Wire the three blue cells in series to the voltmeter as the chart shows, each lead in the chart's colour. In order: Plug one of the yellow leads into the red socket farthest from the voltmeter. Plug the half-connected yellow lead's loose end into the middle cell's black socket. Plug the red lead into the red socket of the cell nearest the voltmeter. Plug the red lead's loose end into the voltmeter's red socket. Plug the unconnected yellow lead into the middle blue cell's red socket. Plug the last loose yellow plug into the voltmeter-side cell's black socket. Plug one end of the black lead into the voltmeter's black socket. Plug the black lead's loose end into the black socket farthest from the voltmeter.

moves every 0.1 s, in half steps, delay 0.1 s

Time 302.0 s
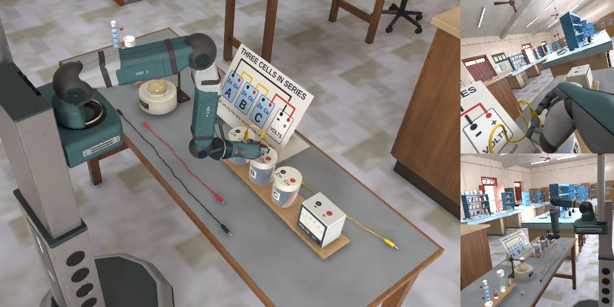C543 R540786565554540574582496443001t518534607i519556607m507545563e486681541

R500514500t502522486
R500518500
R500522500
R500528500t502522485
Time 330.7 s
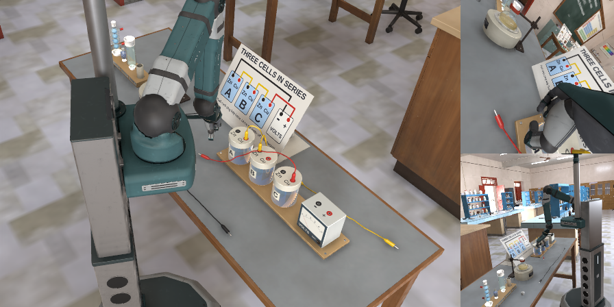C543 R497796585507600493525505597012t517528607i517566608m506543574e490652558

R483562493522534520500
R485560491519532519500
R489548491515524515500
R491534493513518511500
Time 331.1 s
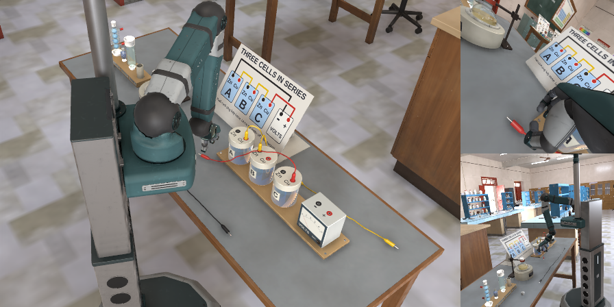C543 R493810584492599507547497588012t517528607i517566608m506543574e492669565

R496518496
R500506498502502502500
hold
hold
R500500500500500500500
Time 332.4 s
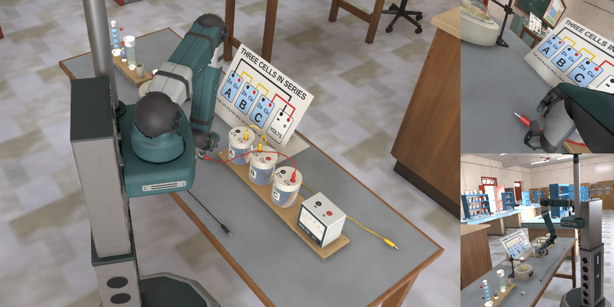C543 R492818584489599512553496585012t517528607i517566608m506543574e493680568

R498532500
R500522500t500504500i500495500
R500510498i500495500
R500502500i500495500
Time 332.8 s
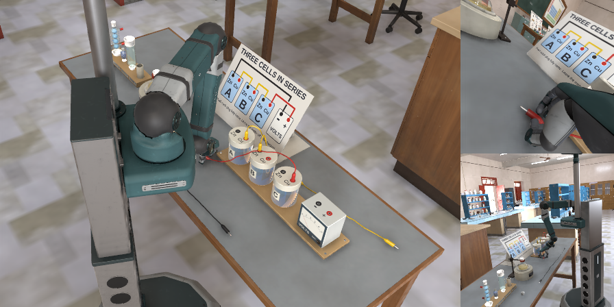C543 R492824584489599512553496585005t518532607i518561608m506543574e493687569

Rt500502500i501495500
R500500500t501503500i501495500
Rt500499499i500499499
Rt501504497i501495497m500500499
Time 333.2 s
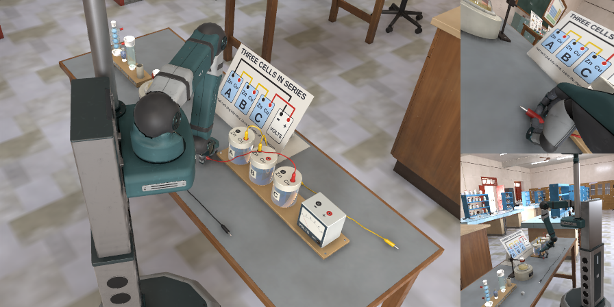C543 R492824584489599512553496585001t518534607i519557609m506543574e493688569

Rt501509494i502491494m500500497
Rt501513493i502489493
Rm500500497
Rt501513494i501488493m500500497
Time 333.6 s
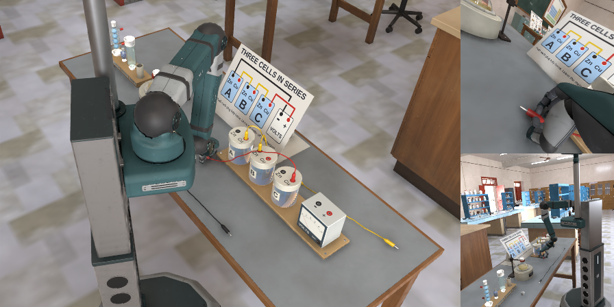C543 R492824584489599512553496585000t518535605i519556607m506543571e493688569

Ri502488493m500500497
Rm500500497
Rm500500497
R500498500
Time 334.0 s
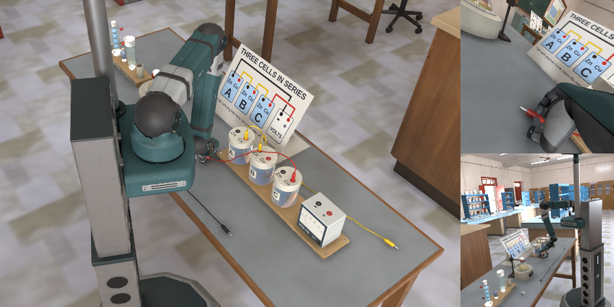C543 R492824584489599512553496585000t517535606i519556607m506544567e493688569

R500494500m500500497
R500488500
R500480498
R500472498m500501499
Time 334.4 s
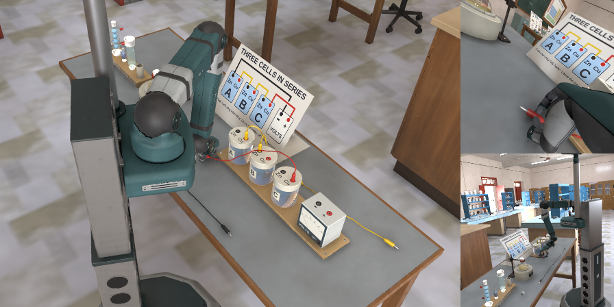C543 R492822584489599512553496585000t517535606i519556607m506544564e493686569

R500464500
R500460500
R500474500
hold
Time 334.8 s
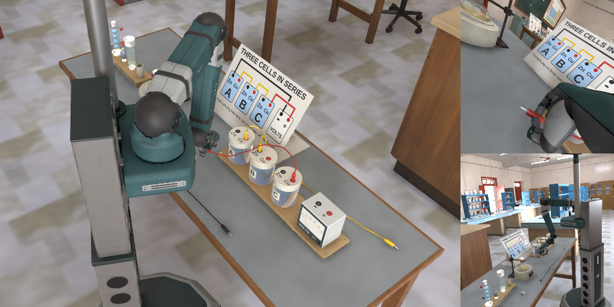C543 R492815584489599512553496585000t517535606i519556607m506544563e492679568

hold
hold
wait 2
R500498500
hold
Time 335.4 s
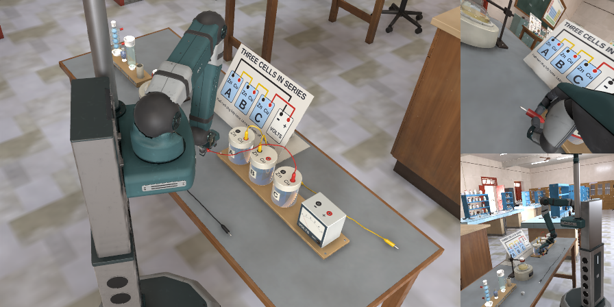C543 R492815584489599512553496585000t517535606i519556607m506544563e492678568

hold
hold
R503498482488496499500
R509496461476494500500
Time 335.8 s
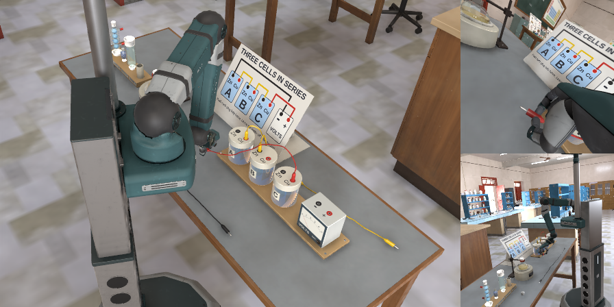C543 R492814584489599511552497585000t517535606i519556608m506544563e492678568

R517492437466492501500
R526490418462490499500
R535486407466490499500
R543484405472494498500
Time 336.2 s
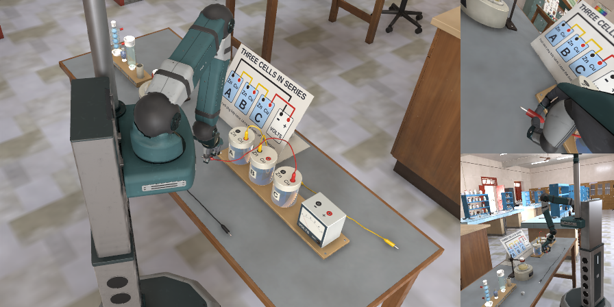C543 R497813568490598486547517587000t517535606i519556608m506544563e497670563

R551484406480496495500
R557482408489500491500
R564478411499504484500
R568478413504506476500
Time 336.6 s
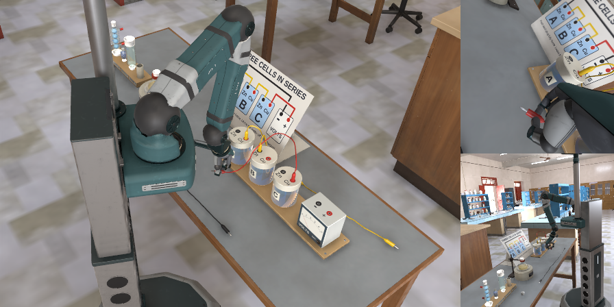C543 R508809548495597474547525585000t517535606i519556608m506544563e511665553

R574478416508508467500
R576478418509510461500
R576478422509512455500
R575476424506512451500
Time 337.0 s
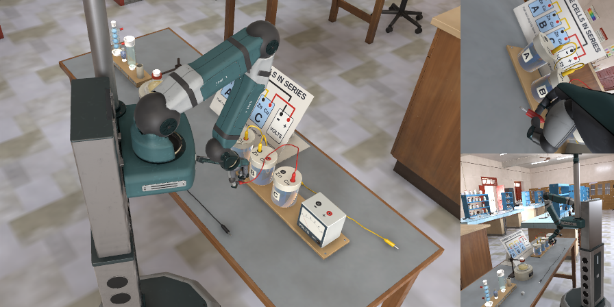C543 R524804532518596480556507582000t517535606i519556608m506544563e528667538

R575474424500512448500
R572474422496512448500
R570472423490512451500
R569468423486512453500
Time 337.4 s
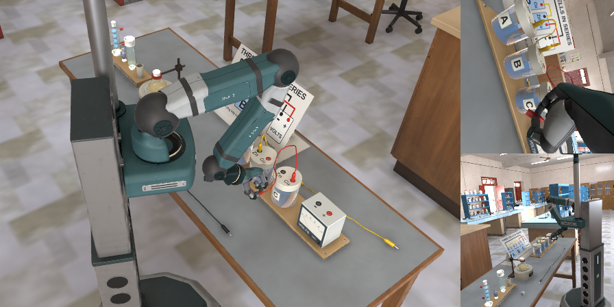C543 R541798516549584477562485577000t517535606i519556607m506544563e540678521

R563464423483514459500
R558460421479514463500
R559456425474512470500
R561454431472510474500
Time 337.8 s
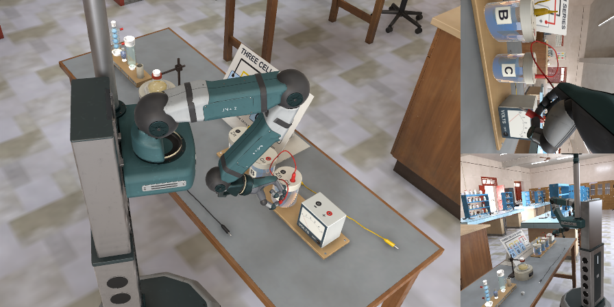C543 R556789499568563462563477574000t517535606i519556607m506544563e546682504

R575456450468504476500
R590464473466498478500
R598476497466492480500t502513493i503487492
R599484515469490482500
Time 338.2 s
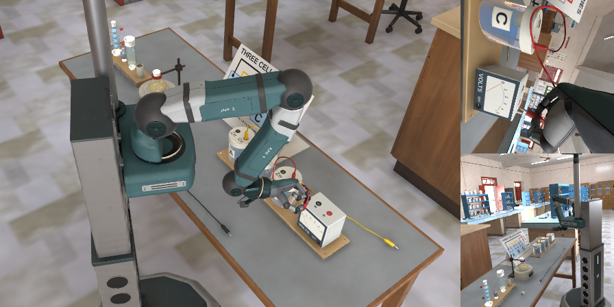C543 R574779491577540449560484578000t517535606i519556608m506544563e546675495

R588492520475490486500
R572500519479492490500
R543516513487496493500
R519526509496498496500
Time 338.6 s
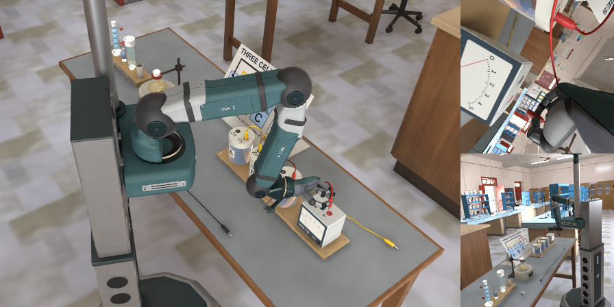C543 R592778494583522448554493584000t517535606i519556608m506544563e546676497

R504520506
hold
hold
hold
hold
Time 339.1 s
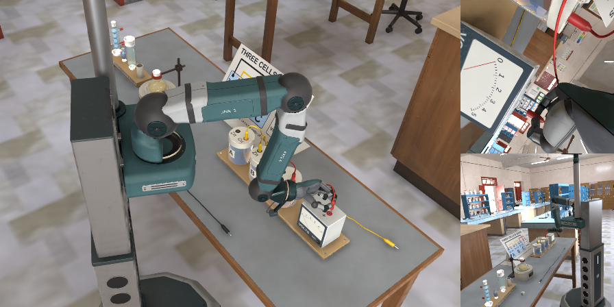C543 R593781495583520449553493584000t517535606i519556608m506544563e547680498

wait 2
R500502500500500506500
R500504500501500512500
R500508500503500510500
R500512500502500506500
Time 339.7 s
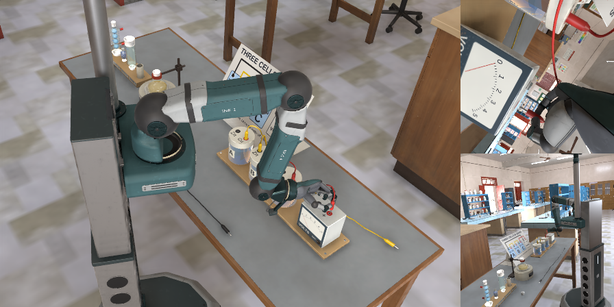C543 R593782495582524449554495584000t517535606i519556608m506544563e546678498

R500514500500500504500
R500512500
hold
R500502500
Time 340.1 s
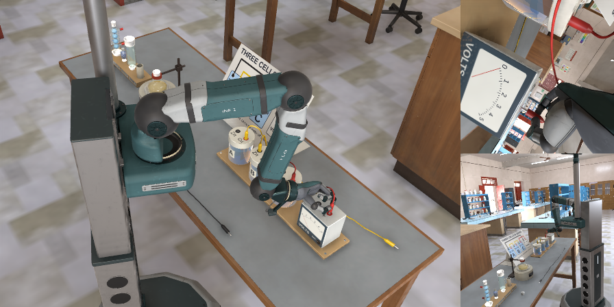C543 R593784495582527449554496584000t517535606i519556608m506544563e546679498

hold
hold
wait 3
R500504500t503519489i504482488
R500506500t503521487i505480486
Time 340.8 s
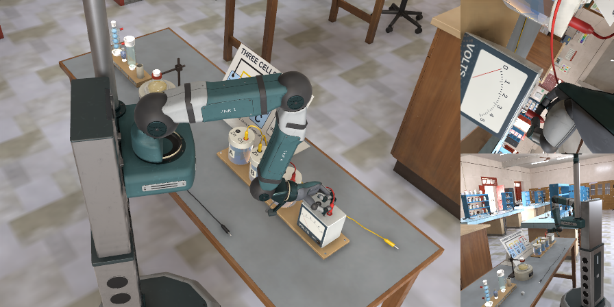C543 R593785495582527449554496584000t517535606i519556608m506544563e546679498

R500512500
R500520500
R500524500i505479485
R498526500t504521487
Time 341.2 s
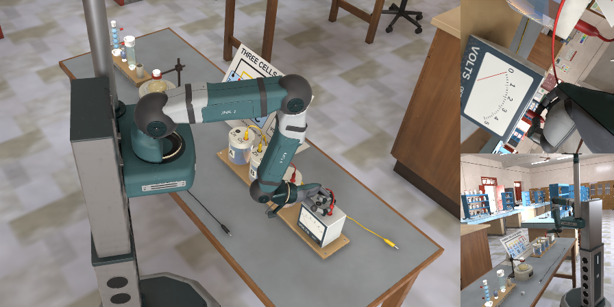C543 R593787495582527449554496584000t516536606i519556608m506544563e547681498

R500522500
hold
hold
hold
hold
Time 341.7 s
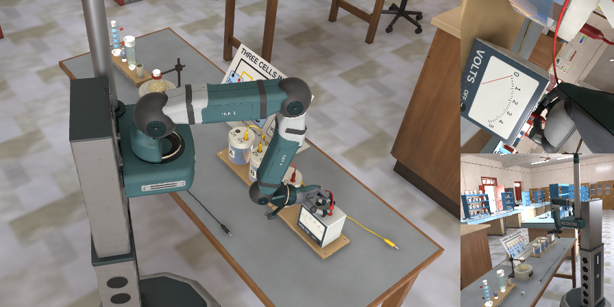C543 R593788495582527449554495584000t514536606i518556609m506544563e547684498

hold
R500510500t506519489i504481486
R500506500t505509497i502492493m500499504
R500502500t504496500i500505498m500499509
R500500500t503492502i499510499m500501508
R496498502t502491502i498511500m500500506
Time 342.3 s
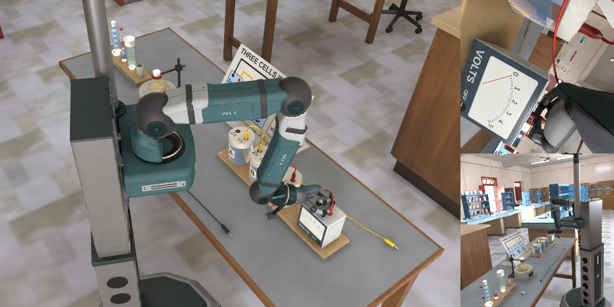C543 R593788495582527449554496584000t516535606i519557608m506543567e547683498

R488494507500498498500t501494501i499507501
R473490516500496500500t500498499i500502500m500500502
R468484522502494502500i500499500m500500501
R486462525515498507500m500500501
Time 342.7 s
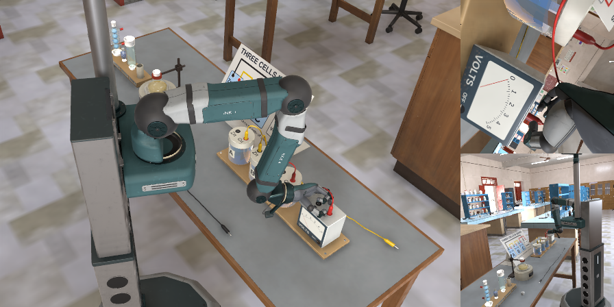C543 R590787497582527450552496585013t518527607i517567608m506543573e547682500

R514438523529502512500
R541424517537508517500
R563422513544514523500
R583436508543518533500
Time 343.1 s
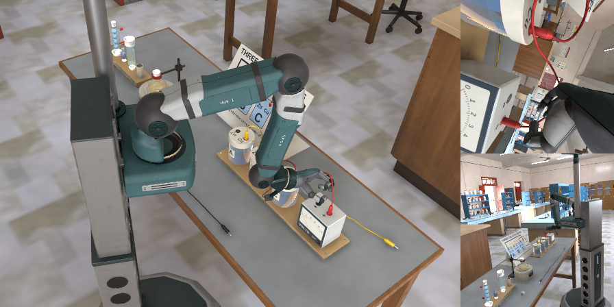C543 R592776502579543456555485582012t517527606i517566608m506543574e542666501

R594460503535518540500
R598496499521516543500
R596530495509512543500t500501500
R592548491503508540500m500502502
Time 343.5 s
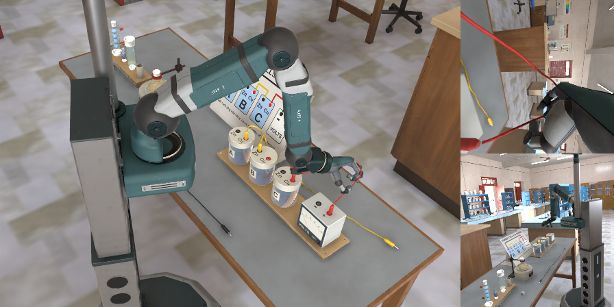C543 R609770503556573460570484570012t518527606i517566608m506542573e535650498

R587556490502508532500m500503504
R579556488504508522500
R575554486503508516500
R573554485503508510500i500502500m499506510
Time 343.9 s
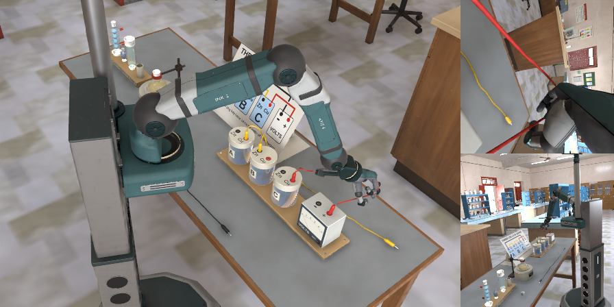C543 R623784501534585459576501565009t517528606i517565608m507539567e541662497

R573558481504508506500m499507513
R576562476504510506500m499509516
R564576469507512508500m499505507
R538572471506510504500m500500499
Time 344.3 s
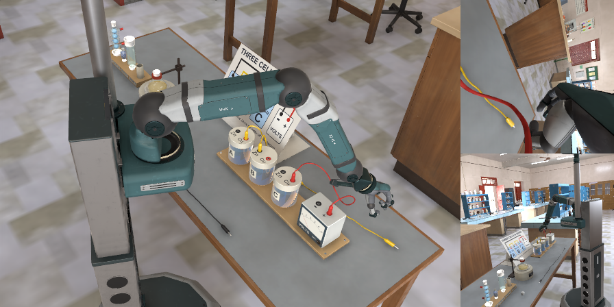C543 R636797498529587460579502561013t517528606i518567608m506545577e546678495

R526562478504508502500i500499500m500497496
R523554484504508500500
R519544489m500499499
R510524493m500500499
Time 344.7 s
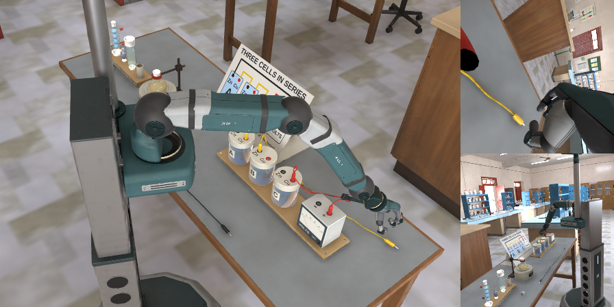C543 R643809494525589461583501556012t517528606i518567608m506544575e549696493

R500508498500500500500
hold
hold
hold
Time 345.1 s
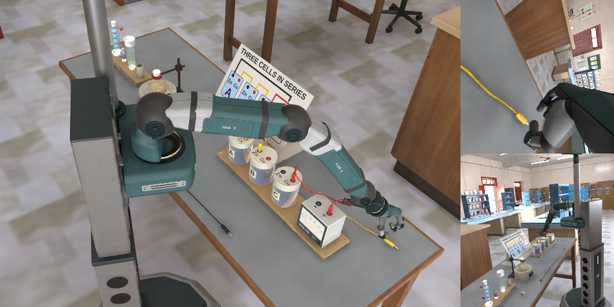C543 R644813493524589462584501554012t517528606i518566608m506544574e548700492

hold
hold
R504516498
R506534496
R504542496500502500500
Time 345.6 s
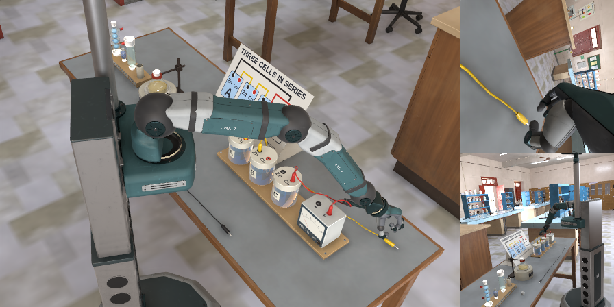C543 R645814493524589462584501554012t517528606i518566608m506544574e548702492

R502538498t500505500i500495500
R502530500
R500522500i500495500
R500512500i501495500
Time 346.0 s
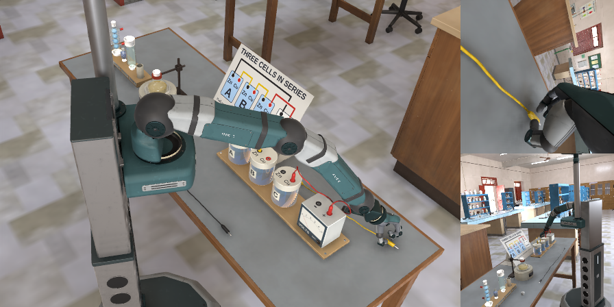C543 R645822492524589462584501554007t517531606i518563608m506544574e547712492

Rt500501500i501495500
Rt500502500i500495500
Rt500501500i500499500
Rt501503498i501496497m500500499
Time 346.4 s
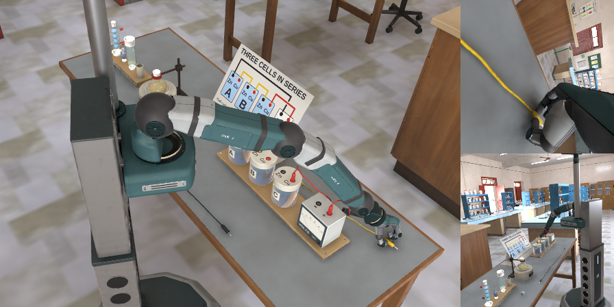C543 R645824492524589462584500554002t517533606i518558608m506544574e547714492

Rt501508495i502491494m500500497
Rt501512493i502488492
Rt501509495i502490494m500500497
Rt500506498i501492497m500500497
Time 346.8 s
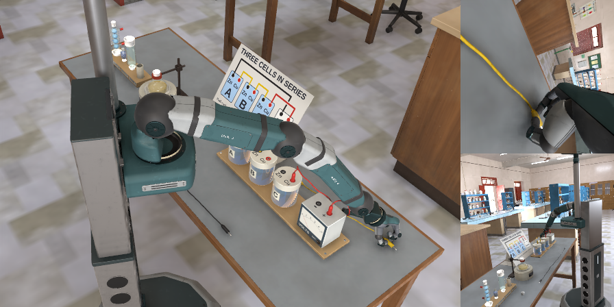C543 R645824492524589462584500554001t518535605i519557607m506544571e547714492

Rt500505498i501494497m500500497
Rm500500497
Rm500500497
Rm500500497
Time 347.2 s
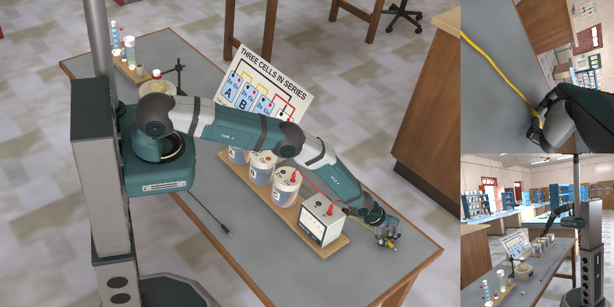C543 R645824492524589462584500554001t518535606i518557608m506544568e547714492

hold
R500494500i501494497m500501497
R500488500
R502478500
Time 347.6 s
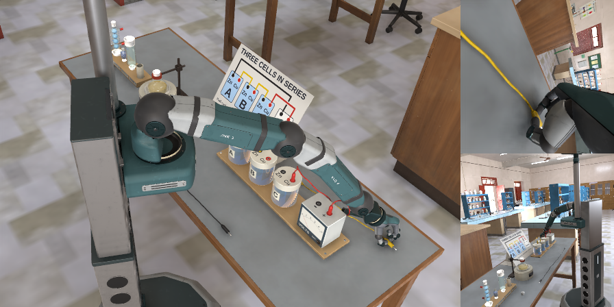C543 R645823492524589462584501554001t518535606i518557608m506544564e547713492

R500472500
R500462500
R500460500
R500474500
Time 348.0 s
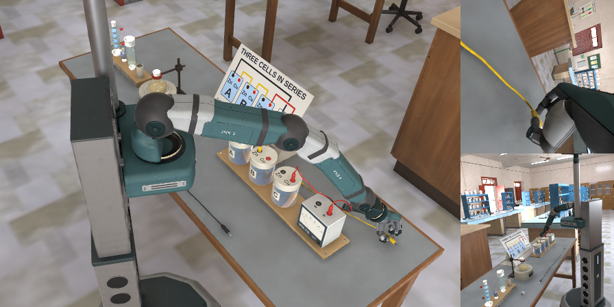C543 R645817492524589462584500554001t518535606i518557608m506545563e548706492

hold
R500498500
hold
hold
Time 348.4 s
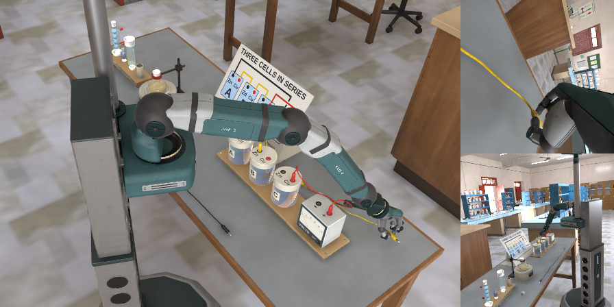C543 R645814492524589462584500554001t518535606i518557608m506545563e548703492

hold
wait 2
R504480502500500500500
R508456505
R511434509500498500500
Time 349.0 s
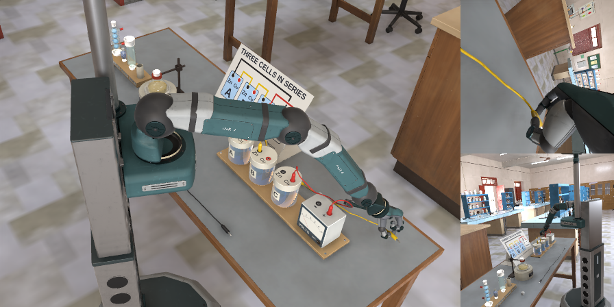C543 R646812492524589462584500554001t518535606i518557608m506545563e548701492

R513420513
R509414517500498500500i502493496
R502414522500496500500
R492410529500496500500i501494496
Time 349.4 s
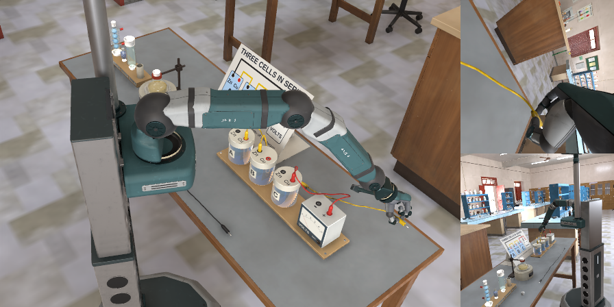C543 R648796495525589462583500555001t518535606i519557608m506545563e548687493

R483408535500494502500t500506497i501493495
R471410542500494502500t500507497i501491495
R463412547500492500500t500509496i501490494
R460414549500492500500t500510495i501489493
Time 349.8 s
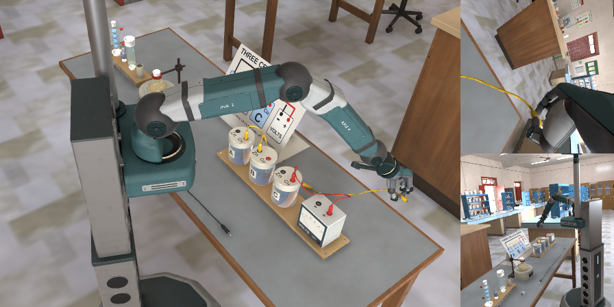C543 R644776503527589463581500559001t518534606i519557608m506545563e544669497

R458414551500492502500t501512494i503488492
R458416549500492502500i503487492
R456416551500490502500
R454416552500490502500
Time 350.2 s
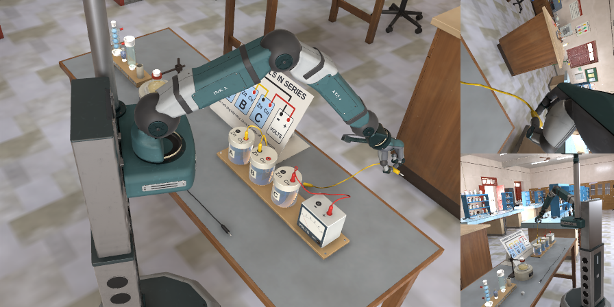C543 R635757513530589465577499564001t518534606i518557608m506545563e534650500

R454418552500490502500
R454422550500490502500
R455428547500490502500
R457434545500492502500
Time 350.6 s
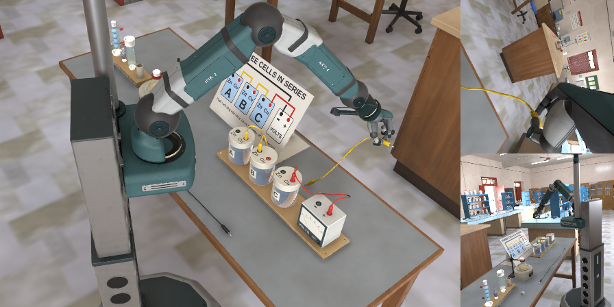C543 R625739524532589467572500570001t518534606i518556608m506545563e522636503

R459438541500492502500
R459442539500492500500
R459442539500492500500
R459442539500492500500t500511495i502489493
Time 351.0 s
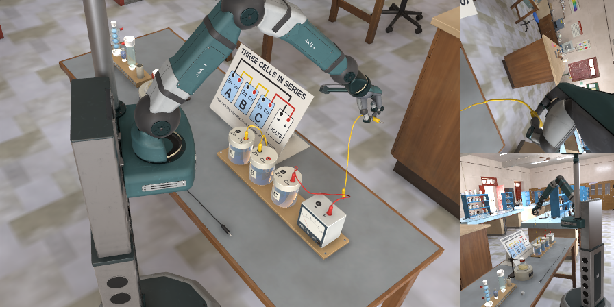C543 R616726533534589469567500574001t518534606i518556608m506545563e511627504

R457444539500490502500t501512494i503488492
R455446539500490502500t501512493i503487491
R455444539500490500500t501511494i503488492
R455444539500490500500t501512493
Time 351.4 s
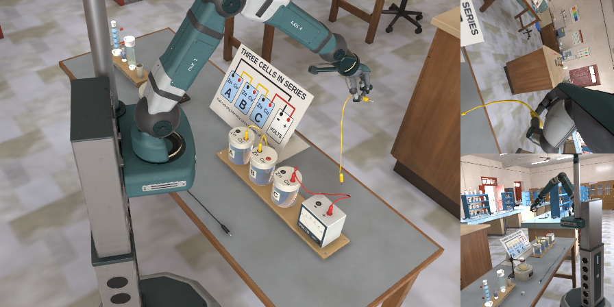C543 R606713541536589472562500579001t518534606i518556608m506545563e500621504

R455444539500490502500
R455444539500490502500
R457448539500490502500
R464458531500492500500
